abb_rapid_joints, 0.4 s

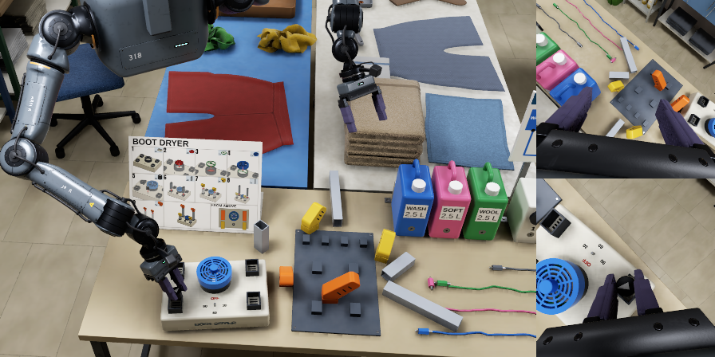R joints 42 37 -65 83 -43 -33 -104, 565 -169 1001, 41 21 -89, 46 -89 1, 27. L joints 30 96 -33 126 -54 -20 -57, 471 451 1295, 61 5 -79, 9 -100 0, 94. Torso joints 678. Base. Camera 1569 -390 2383, -65 32 -69, 44 90 0
T_ROB_R: MoveAbsJ [41.8,37.1,-65.0,82.8,-42.9,-33.2,-103.9], vmax, fine, tool0;
T_ROB_R: g_MoveTo 26.9;
T_ROB_L: MoveAbsJ [30.4,96.0,-33.0,125.9,-53.8,-20.0,-56.9], vmax, fine, tool0;
T_ROB_L: g_MoveTo 94.0;
Set_torso [677.7];
Set_base [0.0,0.0,0.0];

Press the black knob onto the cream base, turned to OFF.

T_ROB_R: MoveAbsJ [47.2,30.8,-68.7,73.2,-45.5,-22.7,-117.7], vmax, fine, tool0;
T_ROB_R: g_MoveTo 0.0;
T_ROB_L: MoveAbsJ [30.4,96.1,-33.1,125.9,-53.7,-19.9,-56.9], vmax, fine, tool0;
Set_base [0.2,0.1,0.0];
